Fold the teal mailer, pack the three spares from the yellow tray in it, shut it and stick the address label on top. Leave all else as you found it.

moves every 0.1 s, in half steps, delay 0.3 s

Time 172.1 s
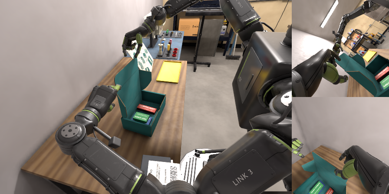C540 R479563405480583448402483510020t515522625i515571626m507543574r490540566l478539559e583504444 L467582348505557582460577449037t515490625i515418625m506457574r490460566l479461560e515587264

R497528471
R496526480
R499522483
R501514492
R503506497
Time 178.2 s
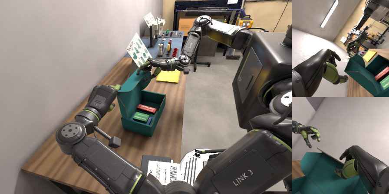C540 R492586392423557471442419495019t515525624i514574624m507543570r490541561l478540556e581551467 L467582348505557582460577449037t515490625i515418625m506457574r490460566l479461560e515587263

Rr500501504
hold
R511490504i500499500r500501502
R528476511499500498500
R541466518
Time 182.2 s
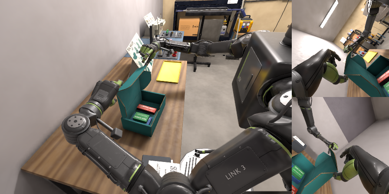C540 R495581419448557436496423436037t515511624i515583625m507544574r490540567l479539559e591586466 L468582355506557582460577450037t515490625i515418625m506457574r490460566l479461560e514589269

R490522501477502504500 L494518505521496488500
R488528502468504506500 L491524508525494484500e516554534
R488528502470506507500 L492524509525494484500e519558541
R493522498477510501500 L501518510518492484500e523552527
R501512492485514495500 L508508509507486486500e527538501
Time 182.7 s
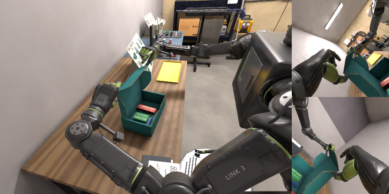C540 R493584420447548431496417445037t515511624i515583625m507544574r490540567l479539559e590590465 L467584356507548587466583457037t515490625i515418625m506457574r490460566l479461560e515593270

R506504482494518487500 L518502511496480485500e528524474
R506496474502520480500 L523496515487480488500
R504496465513514481500 L527496522480488496500
R499498462521504485500 L527498529474496504500
R498500467526494491500 L524500525473504512500t501498500
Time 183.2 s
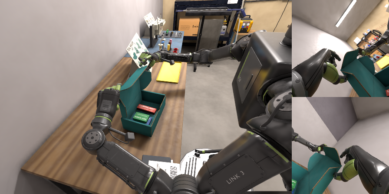C540 R492588418440541431486410459038t515510624i515583625m507544574r490540567l479539559e595599462 L468588360502541591483590460037t515490625i515418625m506457574r490460566l479461560e522605272

R505502478530488498500t502503500 L519502513476510518500
R510502484533486501500 L518504506478514521500t502497500
R513502484533486501500 L521504503477514522500
R521508482532486504500t502504501 L527508501480514525500t502497500
R527514480531488508500t501503501 L533512496484512527500t502497500
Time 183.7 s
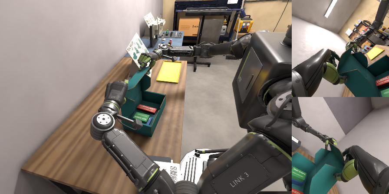C540 R492589410445561443479423439039t514509624i515583625m507544574r490540567l479539559e595589467 L473589364498561579475577441038t514491624i515418625m506457574r490460566l479461560e520599267

R533518477530490511500t500506500i501495500r500500499 L539516493486510530500t502497500e503486476
R537522476529490512500t499508500i501492500m500500497r500500497l500500498 L542522493488510529500
R539528478529490515500 L542526491492508528500t501497500
R540532476526490518500m500500497r500500497l501500497 L543530489495508528500
R542536478523492517500t500507499m500500497r500500497 L542532488495508528500
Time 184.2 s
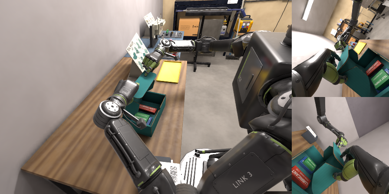C540 R499592406445572457490444418038t515510625i514583625m507544574r490540566l479539559e595582470 L481592363488572568451556433038t516490624i515418625m506457574r490460566l479461560e518593264

R540540479521492516500m500500497r500500497l501501498 L542536488498508528500t500497500
R535544483520492517500t500504499i501499500m500500497r500500497l500501498 L538540489501508526500
R531548484520492517500t500502500i501500500r500501498 L533542490499508524500t499496500
R530550485520494517500t500501500i501501500 L531544490499506524500
R528548487520494517500t500501500m500500501r500501501l500500501 L529544491499506524500
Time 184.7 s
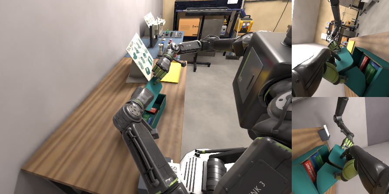C540 R509601401436571469504463407035t515512624i514580625m507544569r490540562l479540556e602581472 L491602360473571565434536434038t516490624i515418625m506457574r490460566l479461560e524594255

R519532492513496512500t500501500m500500502r500500502e511494504 L522528495500504518500t499496500
R507512496t501501500i500501500m500500503l500499502e496470508 L510510499
Rr500499502e491458511 Lt499495500
Rm500500502l501499502e489458509
Rr500500502e487460506 Lt499494500
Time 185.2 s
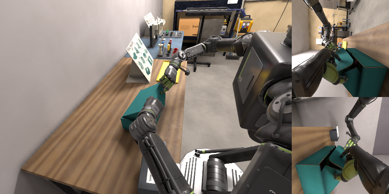C540 R515612399428565476512478403038t514509624i515582625m507544569r490541562l478540555e608582473 L497612358463565566426521436038t515491624i515418625m506457574r490460566l479461560e531597249

Ri500499500m500500501e490462506
Rt501505500i500497500e488462505
R500500500t501506500i500495500m500500499r500500498l500501499e486464502
Rm500500498l500501498e487470500 Lt500494500
Rm500500497r500500497e487468500
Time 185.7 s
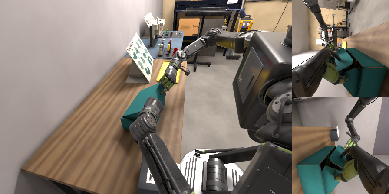C540 R515612399428565476512478403040t515509624i515583625m507544571r490541564l479539558e605570475 L497612358463565566426521436038t515490624i515418625m506457574r490460566l479461560e531597249

Rt501505500i500496500l500500498e486470499 Lt500493500
R500498500t501504500i500497500e489472499
Ri500498500e489472499
Rt500503500i500499500m500500501l500500501e486472496 Le500498500
R502500499t500502500r500500501e489474496
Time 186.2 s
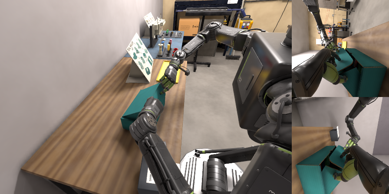C540 R515612399428565476512478403038t515509624i515582625m507544569r490541561l479540555e602561476 L497612358463566566426521436037t515489624i515418625m506457574r490460566l479461560e531597249

Ri501500500m500500502r500500502l500500502e489474496
Rm500500502e489474496
Rt500502500e489474496 Lt500495500
R513490502499502498500t500501500i500499500m499500500 L500496497502504499500
R526480509496508495500t500499500i499500500m500500499r500500499l500500499 L499498493504508499500
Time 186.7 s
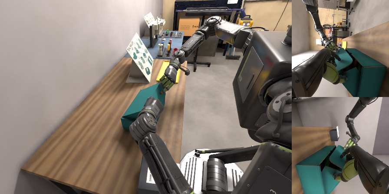C540 R515612399428565476512478403039t515509624i515583625m507544570r490541562l478540556e600554475 L497612358463565566426521436037t515489624i515417625m506457574r490460566l479461560e531596249

R529480509492516491500t500497500i499502500 L499500490504510499500
R522480507488524489500t500495500i500507500r500499500l501500500 L499500490503510500500t500496500i500502501
R515482503486530486500t500496500m500500502r500500502l500500502 L499500493503506500500t500497500
R513480500484532485500m500500503 Lt501497500
R508478494483530483500m500500504r500500502l500500502 Li501500500
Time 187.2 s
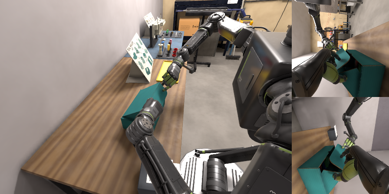C540 R520609401429568479502473404041t515507624i514584625m506544570r491541562l478540556e604549476 L497612356467564569422523442036t514488625i515415625m506457574r490460566l479461560e531597249

R499478490484530485500r500500502 Lt501496500i500504500
R494482487486530483500 Lt501493499i501507499m500500498r500500498l500499498
R491484484486530483500l500499501 Lm500500497r500500497l501500497
R489486483486532486500 Li501508500m500500497
R487486485486532486500 Lt501492499i501508500m500500497r500500497l501500498
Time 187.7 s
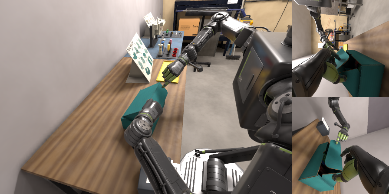C540 R521604400436576489470462413047t515504624i515589625m507543574r491540565l478540559e609549477 L497612355468563571421524443036t514487625i515415626m506457574r490460566l479461560e531598249

R489486483484530485500 Lm500500497r500500497l500500498
R486486483484530485500l501500500 Lt500495500i500505500m500500497
R486488483486532486500 Lt500497500i500503500m500500497r500499498l500499498
R487488485486532486500 Lt500498500i500501500m500500499l500499499
R488488486484530485500 Lt500499500m500500501r500499500l500499500
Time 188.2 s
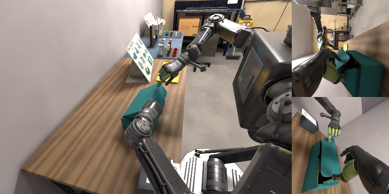C540 R518601396446584494440457432047t515504624i515589625m507543574r491540566l478539559e602551476 L497612355468563571421524443031t515484624i515419625m506457569r490460561l479461556e531598249

R487486485484530485500 Li500501500m500500502r500500502l500500502
R487486485486530486500 Li500501500m500500503
R487488485487532485500 Lt500499500r500500502
R487490485486532483500e452484478 Li500501500m500500502r500500502l501501502
R487490485484530485500e455482472 Lm500500502
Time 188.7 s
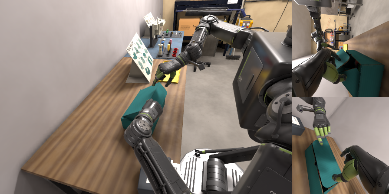C540 R514599392458591495418460460047t515504624i515589625m507543574r491540566l479539559e591552472 L497612355468563571421524443032t515484624i515418625m506457569r490459561l478460555e531598249

R486494486486530486500 Lt500499500
R487500488484532485500 Ll500500501
R488504489484532485500 Li501501500r500500501
R489514491486530483500
R494518492487528485500 Lt500499500m500500501
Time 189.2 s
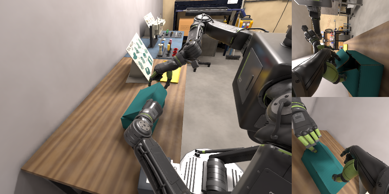C540 R510597388471595492405470491047t515504624i515589625m507543574r491540566l479539559e578549465 L497612355468563571421524443033t514485624i515417625m506457572r491459564l479461558e531598249

R495524494487528488500
R495532497491518492500
R495538497497506497500e487518490
R497528497
R500510497500500500500
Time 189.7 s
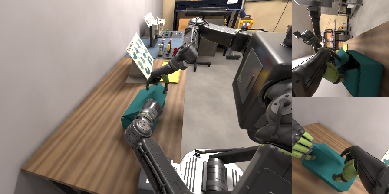C540 R508603385481597485403485521047t515504624i515589625m507543574r491540566l479539559e569552459 L497612355468563571421524443033t514485624i515417625m506457573r491459565l479461558e531598249

hold
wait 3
R503498503
hold
R503498503
hold
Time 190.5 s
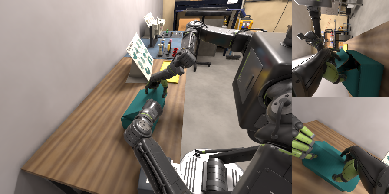C540 R507608384482597485404486522047t515504624i515589625m507543574r491540566l479539559e567554458 L497612355468563571421524443033t514485624i515417625m506457573r491459565l479461558e531598249

hold
R501502502501498502500t500503500i500496500
R498504501501498504500t500505500i500494500
R498506501501496504500t500514500i501485500m500500498r499500498l500501498
R500506503501496504500t500505500i500495500m499500500r499500500l500501500 L503496497
Rt500499500i500502500l500500501 L507482478
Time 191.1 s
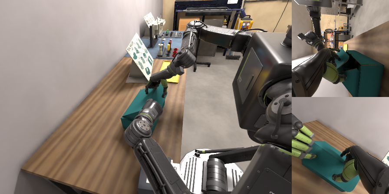C540 R507608385482597485403485522047t515504624i515589625m507543574r491540566l479539559e567555458 L497612355468563571421524443033t514485624i515417625m506457573r491459565l479461558e531598249

Rm500500501 L505466456t501504500e511466464
Rt499497500i500504500r500500501 L480458454495496494500i500499500m500500501r499500502l500500501
Rt499498500 L447458466488492486500
L426462481482488481500t500502500
R501500502t499499500i500499500 L421470499479484478500
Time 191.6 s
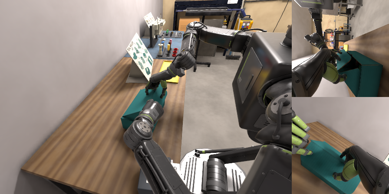C540 R506609385479597485404482520040t516509624i515584625m506543574r490540566l479539560e568556458 L497608350468563570421524443032t515485624i515418625m506457573r491459565l479461558e533594244

Ri500499500 L423478521478482477500
Rt499500500 L430486538478482477500
Rt499501500 L446496559479482478500
L464508575478482480500
L475514585478482480500
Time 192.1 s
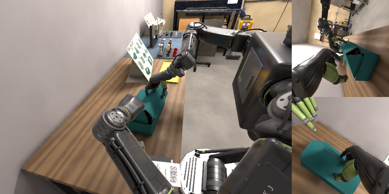C540 R506609385480597486403483520043t515507624i515585625m506544574r490540566l479539560e568556458 L479600346474579556434527430037t515489624i515417625m506457574r490460566l479461559e521588253

Rt499502500 L478516585479482478500e461476591
L479518586479482478500
L479522583479482478500
L485532581479482478500
L491544576480484480500
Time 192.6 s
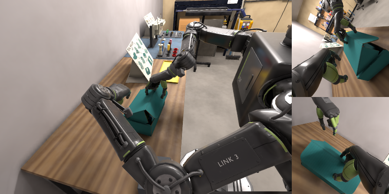C540 R506609385480597486404483520042t515507624i515585625m506544574r490540566l479539560e568556458 L468603365486593535452525416037t515489624i515417625m506457574r490460566l479461559e508583277

Rt499502500 L502560567484486485500
L510572555489490491500
Rt499503500 L518578543
L522570532
L523554517
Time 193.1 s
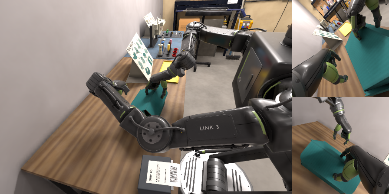C540 R506609385480597485404483520042t515508624i515585625m506544574r490540566l479539560e568556458 L464614385502599516470516406037t515489624i515417625m506457574r490460566l479461559e505579304

Rt500503500i500497500 L520534504
R500502500504500507500t500507500i500493500m500500499r500500499l500500499 L512516498
R500506500507498515500t500508500i500491500m500500497r500500497l500500497 L504504499500500500500
R502508499510498521500t500508500
R502508499509498523500t500507500i501492500m500500497
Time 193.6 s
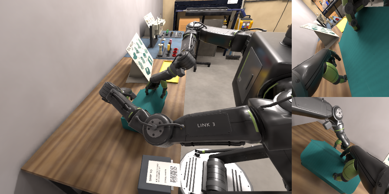C540 R506609385480597485404483520041t515508624i515585625m506544574r490540566l479539560e568556458 L469631393504599513472514405037t515489624i515417625m506457574r490460566l479461559e509586310

R502508499509496523500t500507500i501493500r500501499
R500508500509496523500t500507500i501493500e499518498
R500508500509498523500t500508499i501493499 Le497494500
R499506498511496525500t499508499i500494499m500500501
R497504497512496524500t500508499i500493499
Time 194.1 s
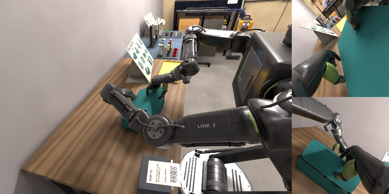C540 R505611385462592492408464516034t515513624i515580625m506544570r490540563l478539557e567561458 L470632393504599513472514405037t515489624i515417625m506457574r490460566l479461559e509587310

R497504500510496521500t500508499
R497504500506498513500t500508499i500494500
Rt500509499
hold
Ri501495499l501501499 Lt502500500
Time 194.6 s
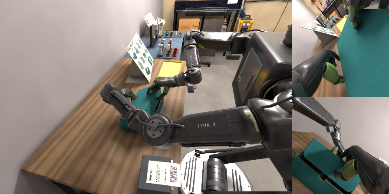C540 R504612386444583499418444509028t515516624i515575625m506544570r490541563l478539557e567566457 L469632393504599513472514405037t514489624i515417625m506457574r490460566l479461559e508586310

Rr500500499
Rm500500499
R499502498501500502500r500500498l500500499
R500504500m500500499l500500499
R503508497502500506500m500500499r500500498l500500498
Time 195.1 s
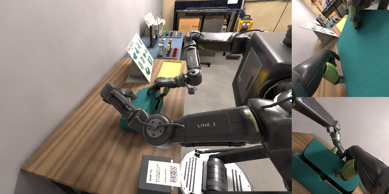C540 R504612386442581500419442508026t515517624i515574625m506544570r490541563l479540556e567567457 L469632393504599513472514405037t514489624i515417625m506457574r490460566l479461559e508586310

R507516496505500512500m500500498r500501498 Lt502500500
R509522495506500516500t500504500i500498500m500500499r500500499
R510524497504500515500t501500500i500499500m500500501r500500501l500500501e497530487
R509518495501500504500t500498500i500501500e496514493
R507510496495502488500t500498500e499498498
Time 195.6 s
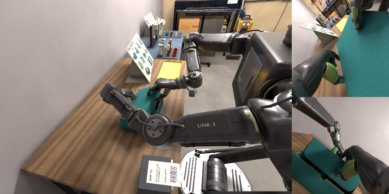C540 R505614386438579502422438507026t515518624i515573625m506544568r490541560l479540554e566570456 L469632393504599513472514405037t514489624i515417625m506457574r490460566l479461559e508586310

R506502498491502477500e504488505 Lt503500501
R505498496488502473500
R507502496487502472500e503476510
R509508498488500468500t500501500e502474506
R507512496489500465500i501497500e502476506
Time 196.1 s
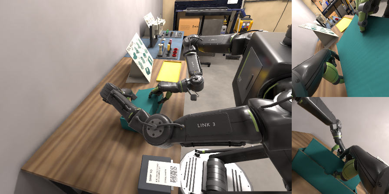C540 R507617385440580501420440509030t516515624i515576625m506544569r490541561l478540555e566572455 L469632393504599513472514405037t515489624i515417625m506457574r490460566l479461559e508586310

R507514496487500466500e505480509 Lt502499500
R506514498488500468500i501496500e504480507 L500488500
R504514499488500471500e503484503 L491466502t501499499
R503514497489500475500 L487440503t499500499
R502516499493500482500i500496500 L494420500
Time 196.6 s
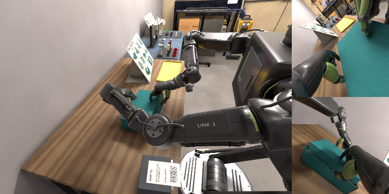C540 R509620384466594491406468515029t516516624i515577625m506544569r490541561l478540555e567566457 L469632393504599513472514405038t516490625i515417625m506457574r490460566l479461559e508586310

R503514500495500488500i500496499 L502416480t498500500
L506428448
R501490502 L511446423t499500500
R498468504502500499500 L510462410e496496415
R493446516503498500500i499502501m500500501r500500501l500500501 L509468403e500494411
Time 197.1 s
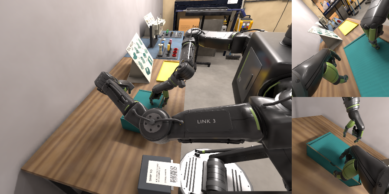C540 R510625384486597483402489517028t516516624i516575625m506544569r490541561l478540555e568564458 L468617392504599513472514405037t516489624i515417625m506457574r490460566l479461559e506579309

R490442535503492500500i499504501m500500503r500500502l501499502 L509470406
R487450550504484499500i499505501m500500504l501499503 L509478424
R484464553506476500500t499500500m500500504r500500502 L506488464
R484476555508470501500r500500502l500500502
R484484558508468501500r500500502e542470522 L503498503499500498500
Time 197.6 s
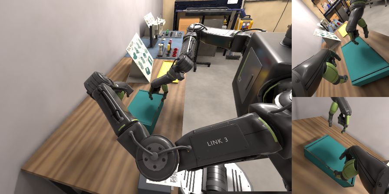C540 R509616388487598484402489514028t516516624i515574625m506544570r490541562l478540556e571557461 L470605368503599514472514405037t515489624i515417625m506457574r490460566l479461559e505578284

R484486558508468501500l500500501e534472516
R484484555510468502500r500499501e529476512
R483482554510468502500r500499501 L502498499
R484486555510468499500
R484484555508468501500
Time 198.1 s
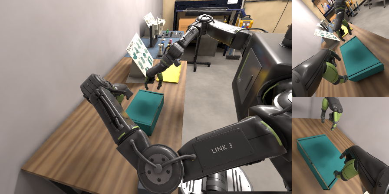C540 R504610403491599488402489486030t515516624i515577625m506544574r490541565l478539559e583549468 L470604363504599513472514405037t515489624i515417625m506457574r490460566l479461559e506578281

R484484555510468502500
R489488543507472502500
R496494520
hold
hold
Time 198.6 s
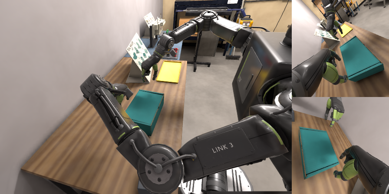C540 R499605419492600494410491457030t515516624i515577625m506544574r490540566l479539559e588545470 L470604363504599513472514405037t515489624i515417625m506457574r490460566l479461559e506578281

hold
hold
R503498497
hold
hold
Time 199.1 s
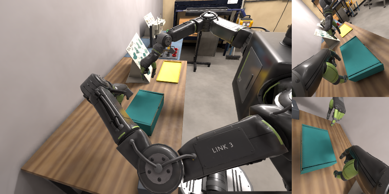C540 R498605421492600495413491451030t515516624i515577625m506544574r490540566l479539559e589547471 L470604363504599513472514405037t515489624i515417625m506457574r490460566l479461559e506578281

hold
L502498499
L497498500503496500500
L493496501503490500500
L489496499506484500500e502500487
L486496499508480501500e503496479
L480496498510474499500e505498478
L475494495511470501500e506498474
L468496490514466501500e510498465
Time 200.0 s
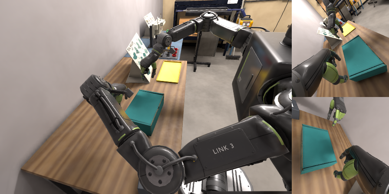C540 R498605421492600495413491451030t515516624i515577625m506544574r490540566l479539559e589547471 L468604364503599516479516404037t515489624i515417625m506457574r490460566l479461559e506578279

R502500499 L464496486517462501500e512498461
L461494478518460500500e515494456
L458492470521458500500e518496453
L458490463525456502500e521494448
L461488457528456502500e526492444
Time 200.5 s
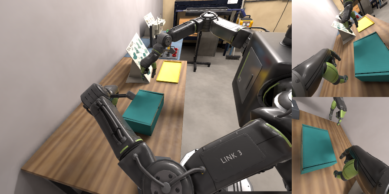C540 R498605421492600495413491451030t515516624i515577625m506544574r490540566l479539559e589547471 L460603362496596527508527404037t515489624i515417625m506457574r490460566l479461559e509577270

L464482452531458503500e529490444
L470476447535460501500e533486443
L476470441539464503500e536484443
L487464438542468503500e538488446
L497462434545470504500e541488444
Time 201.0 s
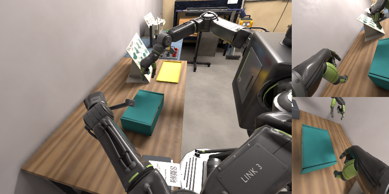C540 R498605421492600495413491451030t515516624i515577625m506544574r490540566l479539559e589547471 L447600352480587545544549425037t515489624i515417625m506457574r490460566l479461559e515575255

L507456431548476504500e544482450
L520452431551482504500e548476449
R503498500 L529454423548486507500e551476452
L543462411539492509500e559472449
L553482408523500512500e563470454
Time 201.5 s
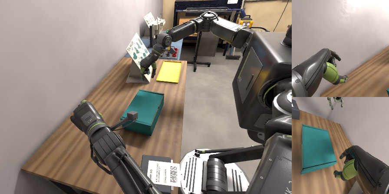C540 R498605421492600495413491451030t515516624i515577625m506544574r490540566l479539559e589547471 L443590335461563568559573466037t515489624i515417625m506457574r490460566l479461559e527570239

L555506419503506510500
L549524437488510508500
L543536448481510506500
L541540452479510503500
L541540455479510500500
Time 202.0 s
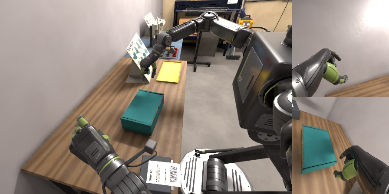C540 R498605421492600495413491451030t515516624i515577625m506544574r490540566l479539559e589547471 L454582312453539579553584491037t515489624i515417625m506457574r490460566l479461559e543562226

L540536458482508497500
Re501500502 L538532465485508497500e532494488
L535530470486508496500
L530524474489506496500
L526522478490504495500
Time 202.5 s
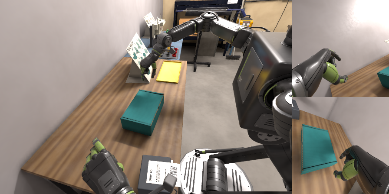C540 R498605421492600495413491451030t515516624i515577625m506544574r490540566l479539559e589547471 L466594298459552575551581471037t515489624i515417625m506457574r490460566l479461559e554557221

L521516485492504496500
L513508491
L507502496
hold
L503498500499500498500
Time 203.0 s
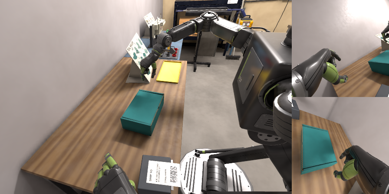C540 R498605421492600495413491451030t515516624i515577625m506544574r490540566l479539559e588547470 L473601291464561571552576461037t515489624i515417625m506457574r490460566l479461559e560555219

hold
L503496503
B500498503
B499491512
B498480525
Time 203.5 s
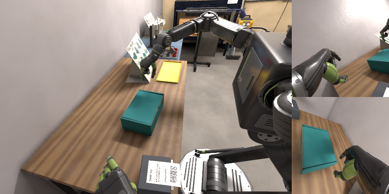C540 R498605421492600495413491451030t515516624i515577625m506544574r490540566l479539559e588547470 L474602290465562570552575460037t515489624i515417625m506457574r490460566l479461559e560555219

R505498506500500500500 B497469539
B497459552
B497452560
B497447567
B497445571
